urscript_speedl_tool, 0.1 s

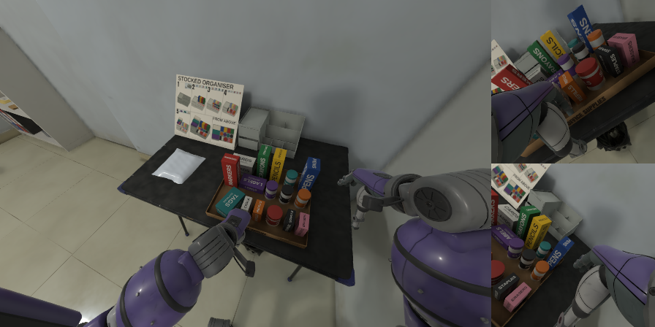R 260 369 204, 0 100 0, 15 0 99, 96, tips 15 -12 123, 21 106 124, 4 106 125, -13 107 122. L -12 543 190, 2 100 5, -36 5 -93, 31, tips 15 -14 124, 15 -78 126, 6 -44 74, -10 -40 66. Base. Head 9 48. Camera 1322, 0 74 67, 100 0 0

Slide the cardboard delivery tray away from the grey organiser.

speedl(in_tool([0.000, 0.000, 0.000, 0.00, 0.00, 0.00]), a=5) # right
rq_move(0) # right
set_thumb([0.000, 0.000, 0.000]) # right
set_index([0.000, 0.000, 0.000]) # right
set_middle([0.000, 0.000, 0.000]) # right
set_ring([0.000, 0.000, 0.000]) # right
speedl(in_tool([-0.018, -0.030, -0.177, 0.00, 0.00, 0.00]), a=5) # left
rq_move(184) # left
set_thumb([0.000, 0.000, 0.000]) # left
set_index([0.000, 0.000, 0.000]) # left
set_middle([0.000, 0.000, 0.000]) # left
set_ring([0.000, 0.000, 0.000]) # left
set_base([0.000, 0.000, 0.00])
set_head([0.00, 0.00])
